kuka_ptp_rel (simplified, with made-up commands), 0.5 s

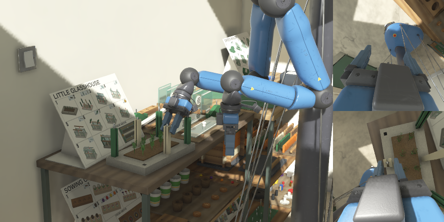R joints -29 -5 111 18 -72 -29, 430 57 124, 32 52 -79, 85 -53 1, 32. L joints 15 -35 142 0 -107 -15, 211 251 134, 0 0 -100, 0 -100 0, 94. Torso joints 754. Base. Camera 301 1917 734, 7 -96 -28, -100 -7 1

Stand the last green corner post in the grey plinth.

R: PTP_REL {A1 0.02, A2 0.38, A3 4.79, A4 -0.76, A5 -4.92, A6 2.40}
